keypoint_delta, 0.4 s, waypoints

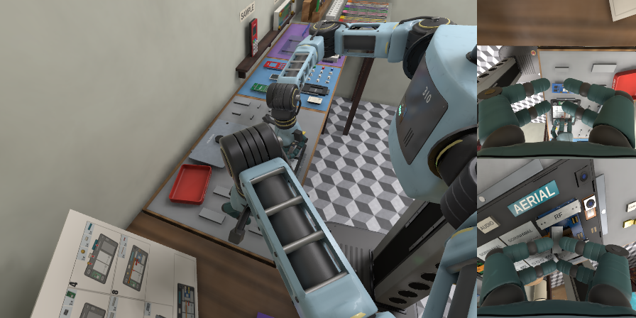R 131 580 551, 17 98 -1, 74 -12 66, 6, tips 19 -11 109, 19 11 110, -19 7 109, -19 -8 109. L 16 455 259, 6 99 12, -91 0 41, 16, tips 19 16 109, 19 -16 109, -19 -16 109, -19 15 109. Base. Camera 586, -4 73 68, 100 5 0

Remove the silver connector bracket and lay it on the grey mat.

R500501500504498504495500496t500505496i500491494m500494494r500506495 L500500500496500502504500499t500500500i500500500m500500500r500500500 B500500500
